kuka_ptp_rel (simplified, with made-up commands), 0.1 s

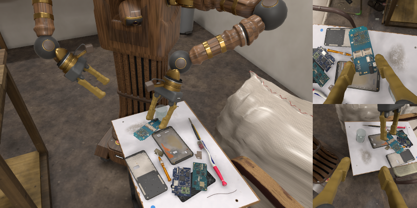R joints 124 -11 17 87 50 -51 50, 441 59 806, -26 65 -71, 93 36 0, 62. L joints 101 66 55 125 50 44 54, 449 266 731, 47 -19 -86, -37 -93 0, 44. Torso joints 262. Camera 977 486 1298, -70 -29 -65, -38 92 0

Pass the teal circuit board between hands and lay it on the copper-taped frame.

L: PTP_REL {A1 1.15, A2 -0.53, A3 -0.64, A4 0.21, A5 2.75, A6 -1.43, A7 -4.92}
L: GRIP(36.0)
